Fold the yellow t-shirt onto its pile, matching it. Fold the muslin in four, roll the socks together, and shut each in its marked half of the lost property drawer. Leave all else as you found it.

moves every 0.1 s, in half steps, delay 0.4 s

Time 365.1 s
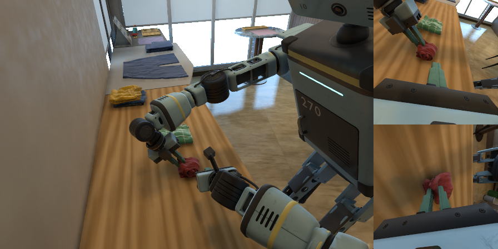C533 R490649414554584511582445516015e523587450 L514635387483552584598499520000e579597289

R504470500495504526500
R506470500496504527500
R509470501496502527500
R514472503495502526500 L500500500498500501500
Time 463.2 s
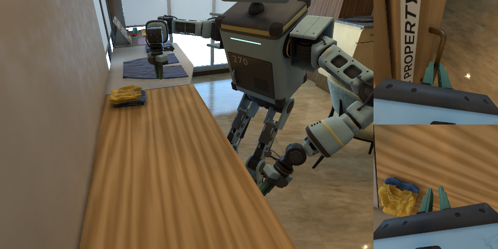C533 R461615543500600500571500429015e468563620 L567687404449585488583553520012e649586413

L468498495
L464498495
L497502499500500500500
hold
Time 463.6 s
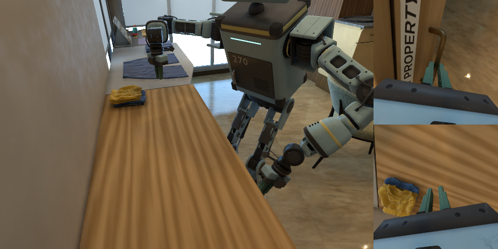C533 R461615543500600500571500429015e468563620 L566687403449585488583552520012e647586413

hold
hold
hold
hold
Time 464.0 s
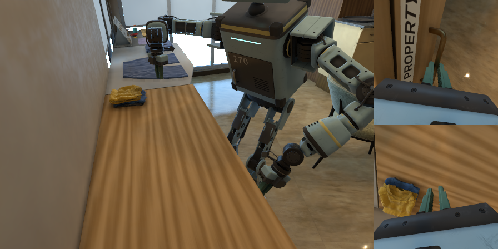C533 R461615543500600500571500429015e468563620 L566687403450586488583551520012e648585413

L500500500500500500500
hold
hold
hold
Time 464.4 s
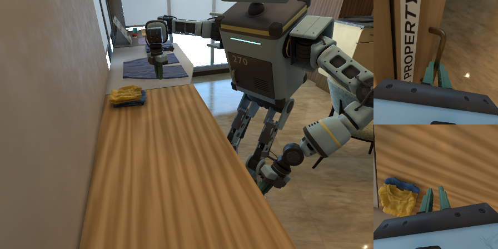C533 R461615543500600500571500429015e468563620 L566687403450586488583551520012e647586413

L500500500500500500511
hold
hold
hold
hold
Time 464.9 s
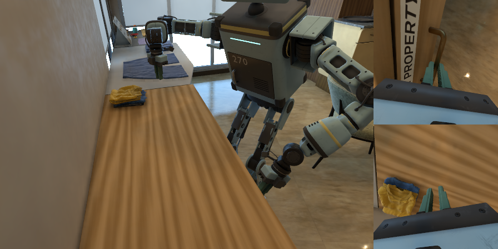C533 R461616543500600500571500429015e468563620 L566687403450586488583551520014e648586413

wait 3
L509484501
L519468503
L521462505
L519464505
L512478504
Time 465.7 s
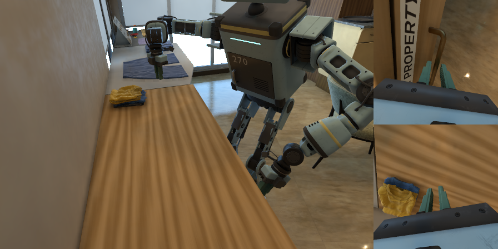C533 R461616543500600500571500429015e468563620 L566685404450586488583551521023e649585413

L504492500
hold
hold
hold
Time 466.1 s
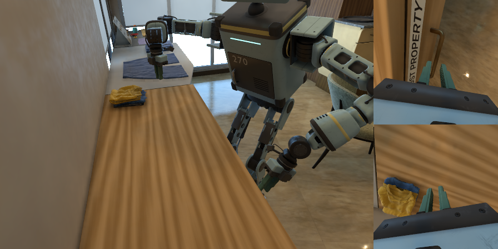C533 R461615543500600500571500429015e468563620 L570678405450586488583551520023e655580414

R509498501500500500540 L512490502501500497540
R519498503500500500540 L523480504502500495540
R528496506500500500540 L536468505501500491540
R536494510500500500540 L548460507501500487540
R539494511 L552454507503502486540
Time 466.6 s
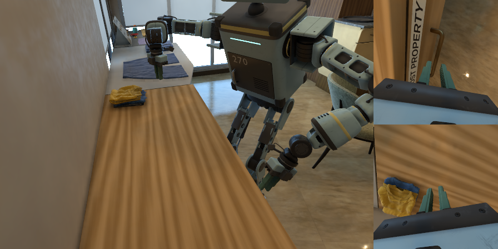C533 R461616543500600500571500429015e468563620 L571678405450586488583551520023e656580415

R539494511 L553456509505502485540
R539494511 L553456509504500483536
R538494509 L550456508503500486500
R531496507 L541464505502500488500
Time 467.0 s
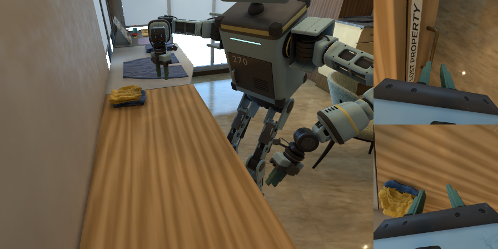C533 R468615544500600500571500429066e469563622 L579670406457590489587544521027e665574418

R522496506 L530476505503500490500
R512498502 L514486503
hold
hold
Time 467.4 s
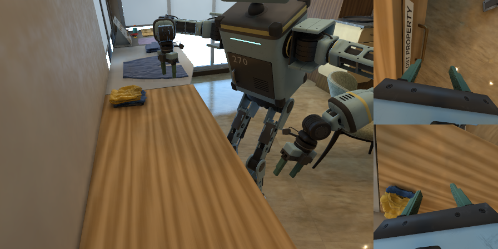C533 R476613546500600500571500429070e470562624 L590661408466594492591535521070e675571424

hold
hold
hold
hold
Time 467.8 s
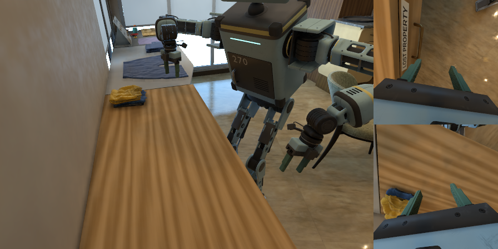C533 R478613547500600500571500429070e470562624 L593658409469595493592531522070e677570425

L497500499
hold
hold
hold
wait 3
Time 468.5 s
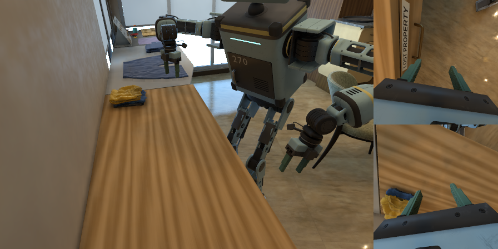C533 R478613547500600500571500429070e470562624 L593658408469595493592531522070e676570425

hold
hold
hold
hold
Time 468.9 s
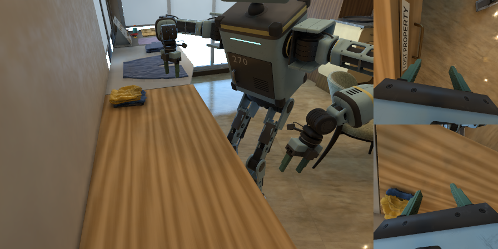C533 R478613547500600500571500429070e470562624 L593658408469595493592531522070e676570425

hold
hold
hold
hold
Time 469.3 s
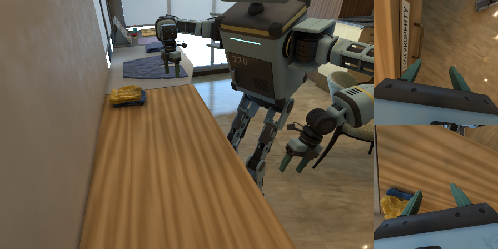C533 R478613547500600500571500429070e470562624 L593658408469595493592531522070e676570425

done
